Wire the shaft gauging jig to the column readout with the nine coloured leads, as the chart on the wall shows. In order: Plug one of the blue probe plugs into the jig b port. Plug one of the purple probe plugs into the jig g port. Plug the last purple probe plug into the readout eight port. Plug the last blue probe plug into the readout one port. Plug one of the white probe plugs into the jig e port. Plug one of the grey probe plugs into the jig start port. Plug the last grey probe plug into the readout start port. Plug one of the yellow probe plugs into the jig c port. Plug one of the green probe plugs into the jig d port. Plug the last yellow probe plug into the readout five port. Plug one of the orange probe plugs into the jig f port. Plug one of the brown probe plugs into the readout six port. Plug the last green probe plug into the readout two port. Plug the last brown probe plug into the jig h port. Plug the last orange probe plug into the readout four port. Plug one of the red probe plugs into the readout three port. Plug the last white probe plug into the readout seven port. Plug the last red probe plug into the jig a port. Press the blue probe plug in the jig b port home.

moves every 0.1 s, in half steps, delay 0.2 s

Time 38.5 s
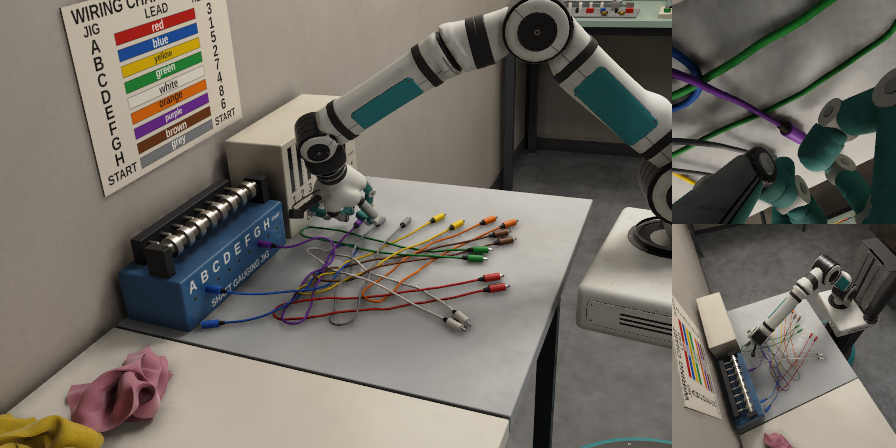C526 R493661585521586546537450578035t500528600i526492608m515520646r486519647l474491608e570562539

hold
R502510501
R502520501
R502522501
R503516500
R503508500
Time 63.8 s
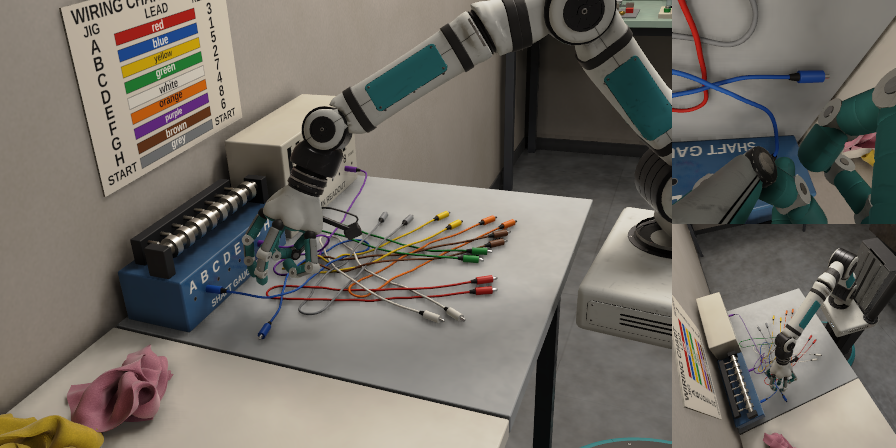C526 R458647510457587474426450454035t500528600i526492608m514520647r486520647l474491608e580553527

R497502485498438499500
R498504486498444499500
R499508489499458502500
R499510492499472502500
R502506494500486500500
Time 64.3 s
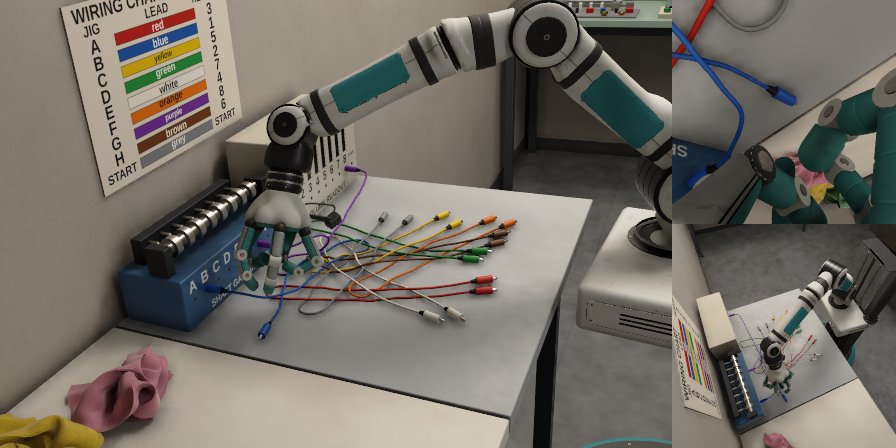C526 R457649505480587454465450421035t500528600i526492608m514520647r486520647l474491608e567563530

hold
hold
hold
R504476501
R511460499
R530486490
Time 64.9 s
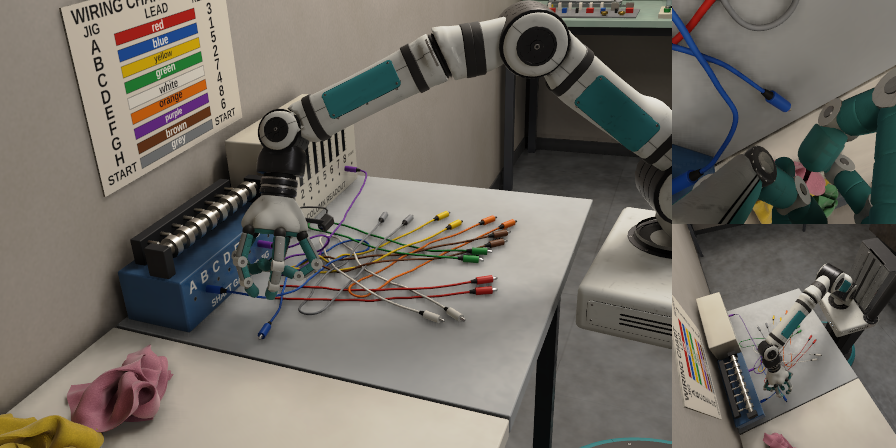C526 R457650504483587453469450419035t500528600i526492608m514520647r486520647l474491608e566565530

R548528484
R544556486
R530564490
R516556495
R506538499
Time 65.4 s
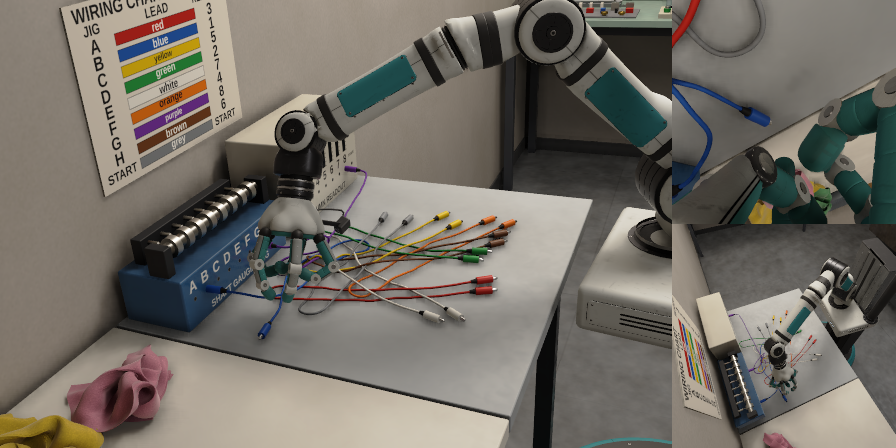C526 R466654502483587453469450419035t500528600i526492608m514520647r486520647l474491608e570560529

R492520504
R481510508
R473502512
R470498513
R473496512
